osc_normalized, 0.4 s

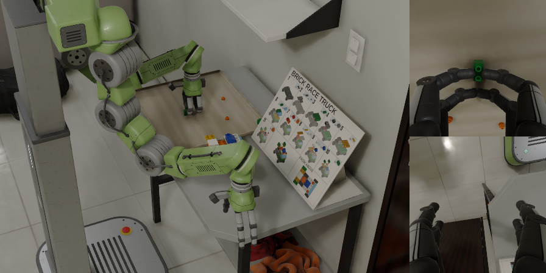R 311 -529 101, 0 0 -100, 14 99 0, 126, tips 18 -74 147, 18 74 147, -18 74 147, -18 -74 147. L 458 159 19, 0 0 -100, 18 98 0, 10, tips 18 13 131, 18 -13 131, -18 -7 131, -18 5 131. Base. Camera -323 -1700 1439, 32 72 -61, 91 -41 0

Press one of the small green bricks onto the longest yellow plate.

[0.000, 0.000, 0.000, 0.000, 0.000, 0.000, -1.00, 0.000, 0.000, 0.000, 0.000, 0.000, 0.000, 0.000, 0.000, 0.000, 0.000, 0.000, 0.000, -0.003, -0.006, 0.093, 0.000, 0.000, 0.000, 1.00, 0.000, 0.000, 0.000, 0.000, 0.000, 0.000, 0.000, 0.009, -0.004, 0.000, -0.008, -0.004, 0.000, 0.000, 0.000]
